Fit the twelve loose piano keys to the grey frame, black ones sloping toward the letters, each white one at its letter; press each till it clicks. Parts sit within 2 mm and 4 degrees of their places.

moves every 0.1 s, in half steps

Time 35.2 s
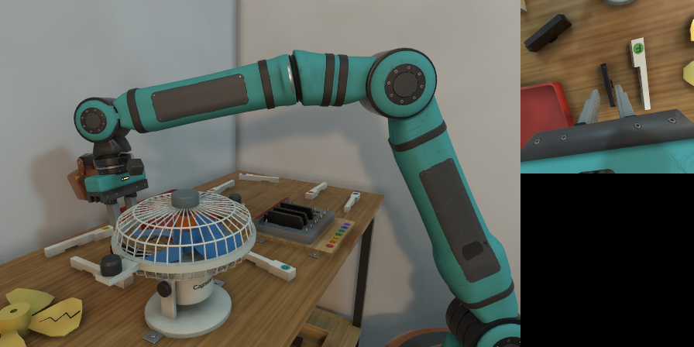C515 R431579417515599492452500412028

R501544501
R501542501
R501536501
R501528501
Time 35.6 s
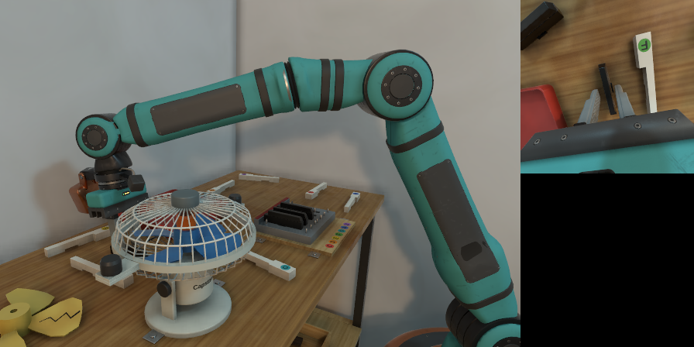C515 R431586417515599492452500412028

R501518501
R503510500
hold
hold
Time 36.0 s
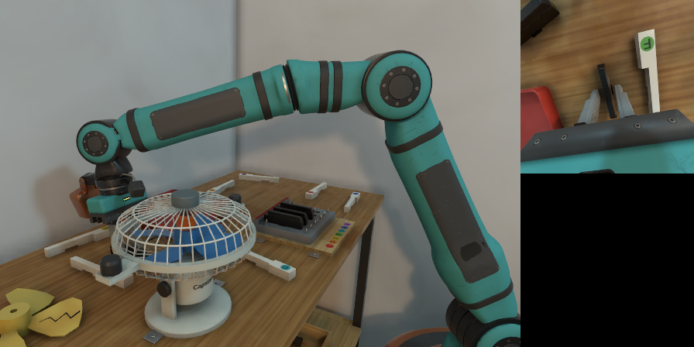C515 R431588417515599492452500412028

R501498501
R501498501500500500472
hold
hold
hold
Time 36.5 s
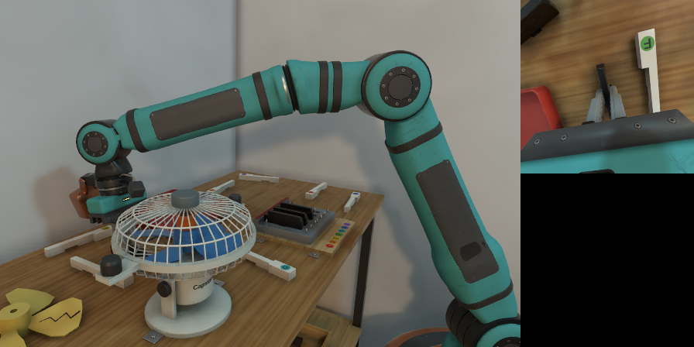C515 R431588417515599492452500412011

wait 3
R504494502
R507488505
R515480508
R532468517
R553456527
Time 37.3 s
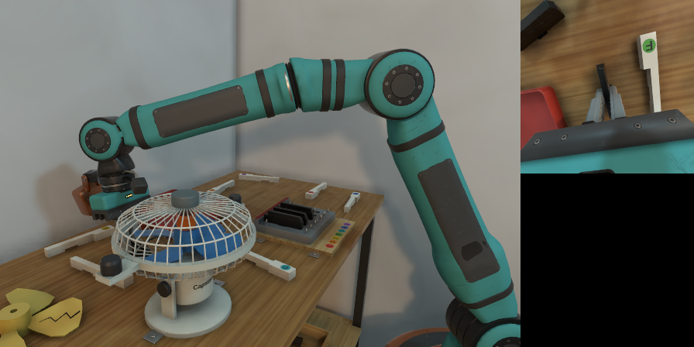C515 R432586418515599492452500412011

R579446544
R603444558
R622446567
R633448573
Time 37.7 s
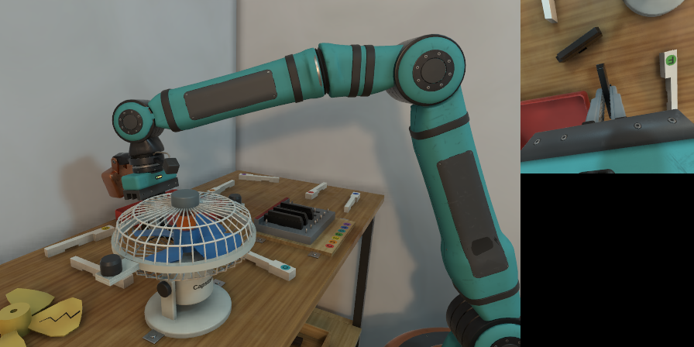C515 R447578427514599492452500412011

R639454576
R643460578
R643466578
R644470579
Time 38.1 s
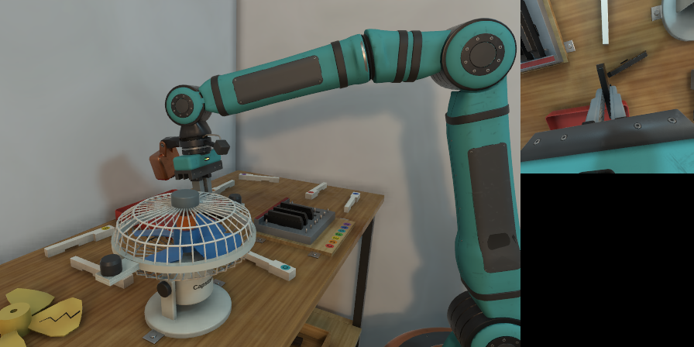C515 R471571439514599492452500412011

R644474579
R644480579
R644488579
R644496579501502499500
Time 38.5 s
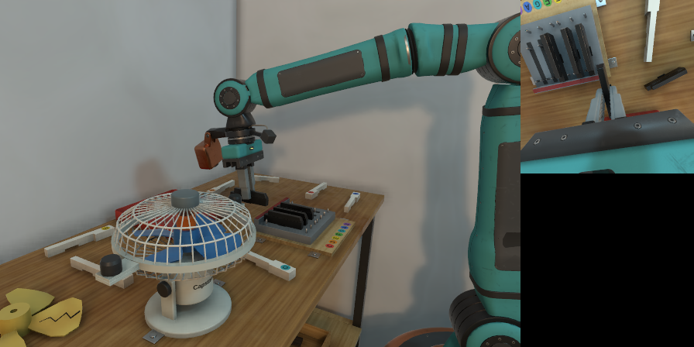C515 R494568452514599492452499412011

R639504576
R630510570
R610514559
R586518546
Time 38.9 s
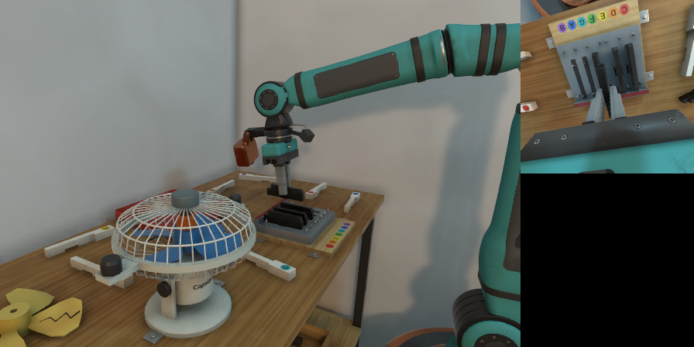C515 R516569464514599491451499413011

R558518531
R536518518
hold
R508506503
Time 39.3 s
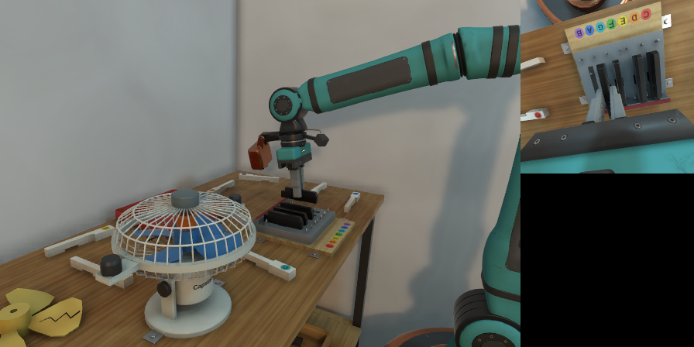C515 R524572469515599492451500413011

hold
hold
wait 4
R500498497
hold
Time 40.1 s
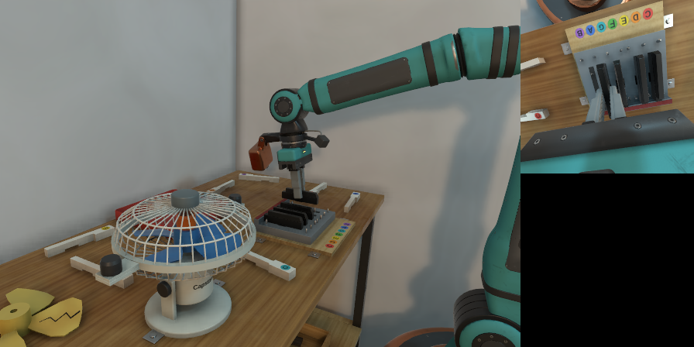C515 R524573469515599492451500413011

hold
hold
R501504499
R501510499
R501516499
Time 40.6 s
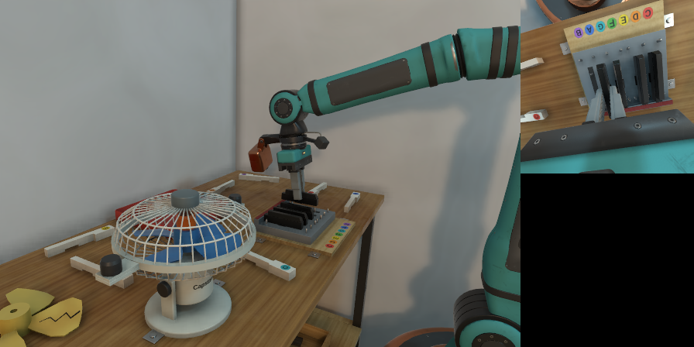C515 R524574468515599492452500413011

R500520500
R501522499
R501522499
R503522500
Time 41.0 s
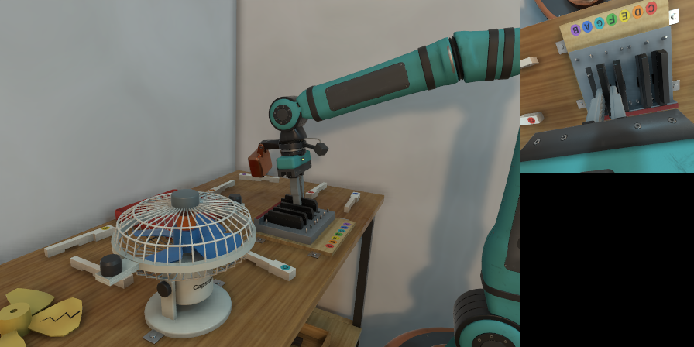C515 R524578468515599492452500413011

R503520500
R503520500
R501518499
R501516499
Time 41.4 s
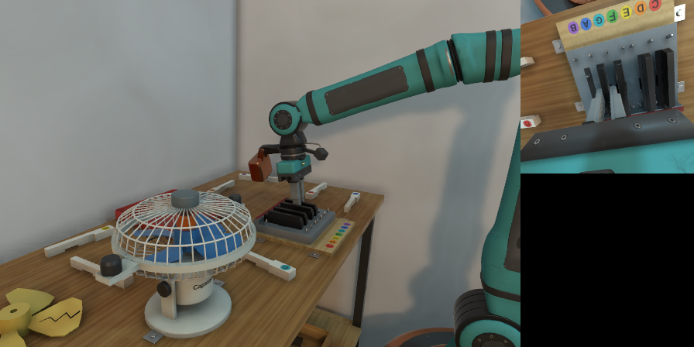C515 R524580469515599492451500413011

R501520499
hold
R501518499
R501510499
R501504499
R501498499
R501494499
R501492499
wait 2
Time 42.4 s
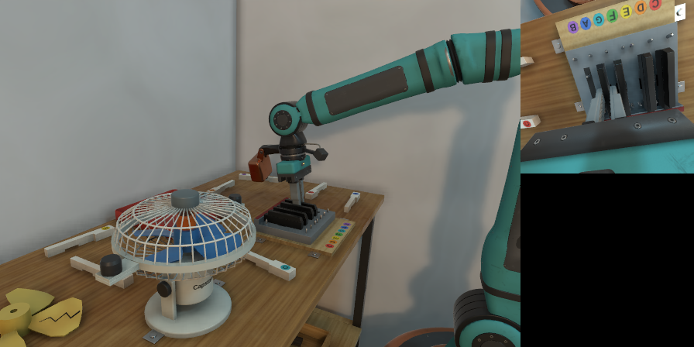C515 R524581469515599492451500413011

R501492499500500500510
R501492499500500500506
hold
hold
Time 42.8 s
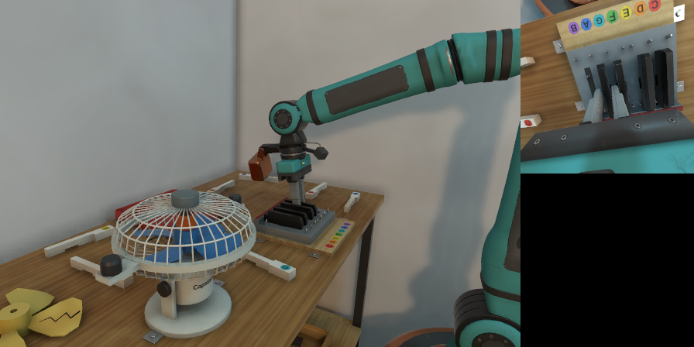C515 R524580469515599492452500413017

hold
hold
R501494499
R501482499
R501464499
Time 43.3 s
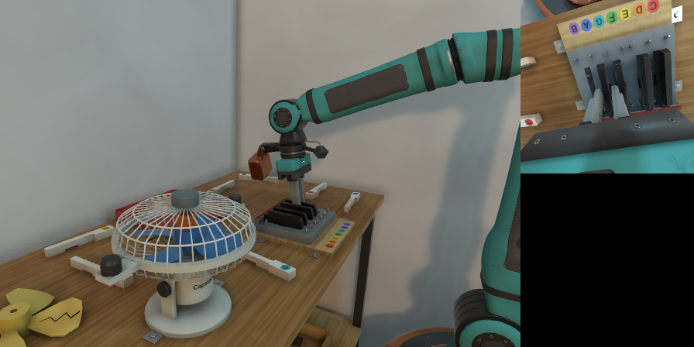C515 R524579468515599492452500413017

R496440496500502500500
R489422488499508499500
R470418473499520499500
R449428457497534497500
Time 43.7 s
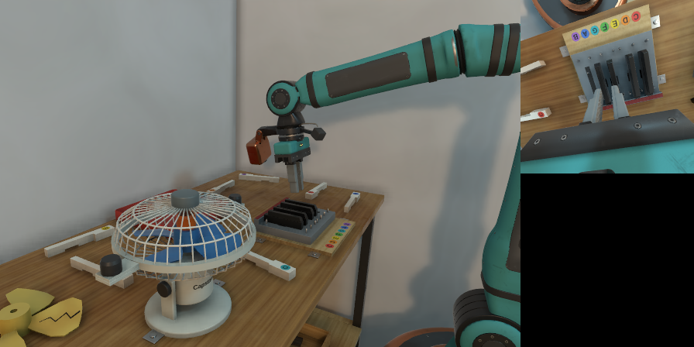C515 R521567466515598491446500416017

R423454438496552496500
R401482420495566494511
R387504408493576495500
R379514399493582495500
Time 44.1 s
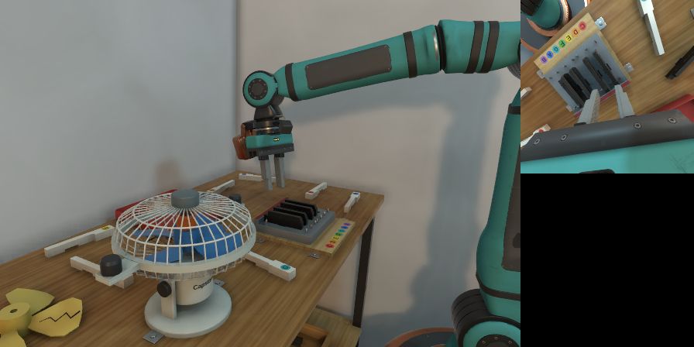C515 R504564453513598483419500442028

R377518396492584497500
R375520395490586498500
R378524398489582500500
R385526405489578500500
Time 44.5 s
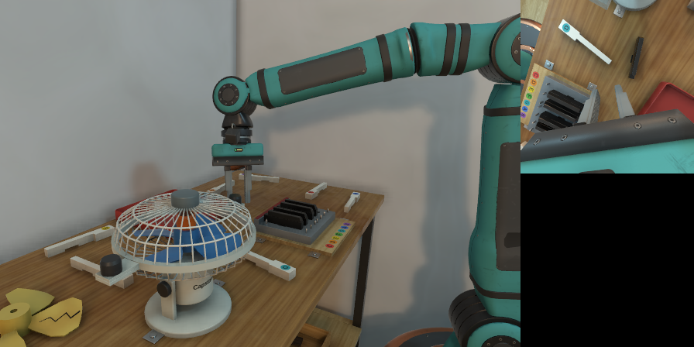C515 R484567436504597475401500486028

R401530420492566500500
R423534438493554501500
R449534457496536501500
R471528475497520503500
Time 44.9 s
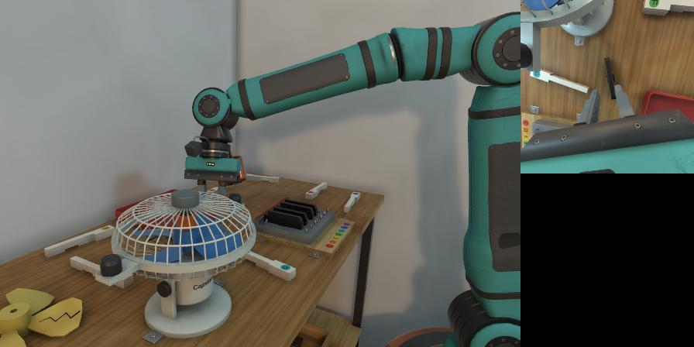C515 R471573426496596471401501516028

R488520490
R497510497499504501500
R501504499
hold
